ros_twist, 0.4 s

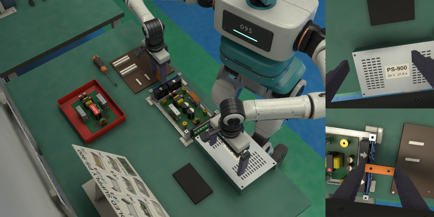R 352 -258 99, 0 -1 -100, -27 -96 1, 59. L 519 191 168, 0 0 -100, -25 -97 0, 128. Base. Camera 1035 475 1267, -40 -43 -81, -65 75 -8

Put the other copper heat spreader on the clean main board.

right_twist: {linear: {x: 0.100, y: 0.194, z: 0.001}, angular: {x: 0.01, y: 0.00, z: 0.01}}
right_gripper: {position: 0.049}
left_twist: {linear: {x: 0.000, y: 0.000, z: 0.000}, angular: {x: 0.00, y: 0.00, z: 0.00}}
left_gripper: {position: 0.128}
cmd_vel: {linear: {x: 0.000, y: 0.000}, angular: {z: 0.000}}
